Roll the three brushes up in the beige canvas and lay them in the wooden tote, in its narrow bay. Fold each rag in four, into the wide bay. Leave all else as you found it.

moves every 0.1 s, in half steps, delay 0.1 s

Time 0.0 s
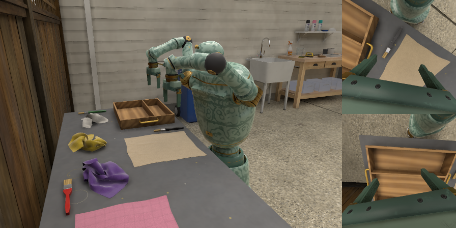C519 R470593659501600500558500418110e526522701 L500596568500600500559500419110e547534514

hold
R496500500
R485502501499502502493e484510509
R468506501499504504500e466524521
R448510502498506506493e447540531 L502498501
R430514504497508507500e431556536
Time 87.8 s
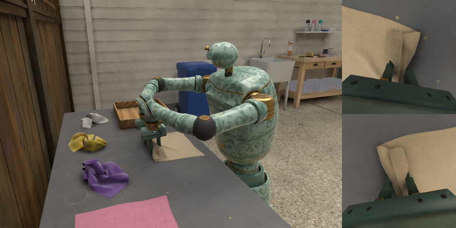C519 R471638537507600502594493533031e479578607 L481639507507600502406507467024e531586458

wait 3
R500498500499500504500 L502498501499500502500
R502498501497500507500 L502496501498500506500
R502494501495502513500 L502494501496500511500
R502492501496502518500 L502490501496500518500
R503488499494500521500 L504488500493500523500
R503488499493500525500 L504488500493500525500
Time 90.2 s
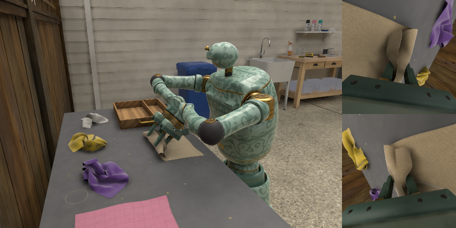C519 R473632537435572477568569524030e479575613 L483632508435572477432431476025e536587451

R503494503495500519500 L504494501493500519500
R504496501494500515500 L504496501494500515500
R502496501496502509500 L504496501496500509500
hold
hold
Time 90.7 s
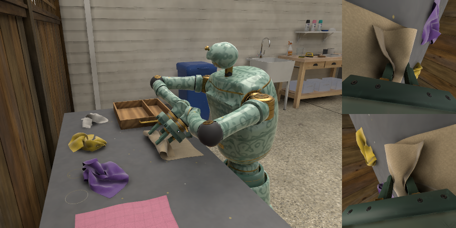C519 R474631537426562474558579520030e479576611 L484631509426562474442421480025e535589452

hold
hold
hold
hold
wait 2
R502498501499500502516
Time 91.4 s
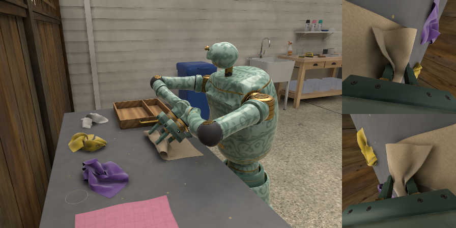C519 R474631537426562474558579520030e479576611 L484631508426562474442421480025e535589452

hold
R502500501500500500500
hold
hold
hold
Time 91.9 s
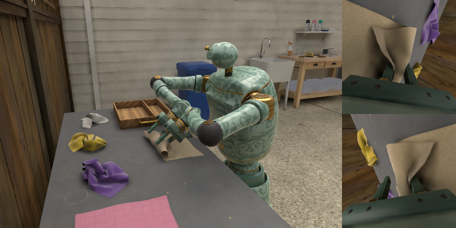C519 R474631537425561474558579520046e479577611 L484631508426562474441421480025e535589452

hold
R504496501
R509492504501500498500
R517484506
R521478506501500496503
R527472508504500491500
